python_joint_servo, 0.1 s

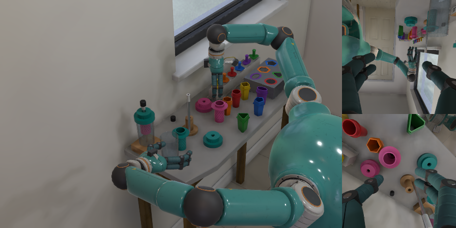R joints 131 98 -72 113 114 -105 -63, 435 -325 976, 0 0 -100, -35 94 0, 57, tips 0 -38 146, 12 37 147, -12 37 147. L joints -27 140 50 89 19 76 -16, 461 106 1009, -32 -91 -27, 94 -34 0, 86, tips 0 52 146, 12 -51 147, -12 -51 147. Torso joints 319. Base. Camera 73 1164 1972, 28 -76 -59, -95 -32 -5
right.servo_j([2.293, 1.718, -1.262, 1.964, 1.998, -1.827, -1.098])
right.gripper.move(0.057)
right.move_thumb(0.000, -0.038, 0.146)
right.move_index(0.012, 0.037, 0.147)
right.move_middle(-0.012, 0.037, 0.147)
left.servo_j([-0.469, 2.452, 0.872, 1.553, 0.324, 1.319, -0.274])
left.gripper.move(0.086)
left.move_thumb(0.000, 0.052, 0.146)
left.move_index(0.012, -0.051, 0.147)
left.move_middle(-0.012, -0.051, 0.147)
torso.move(0.319)
base.move(0.000, 0.000, 0.000)

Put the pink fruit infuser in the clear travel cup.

right.servo_j([2.215, 1.783, -1.275, 2.013, 1.960, -1.754, -1.297])
right.gripper.move(0.062)
right.move_thumb(0.000, -0.040, 0.146)
right.move_index(0.012, 0.039, 0.147)
right.move_middle(-0.012, 0.039, 0.147)
left.gripper.move(0.087)
left.move_thumb(0.000, 0.053, 0.146)
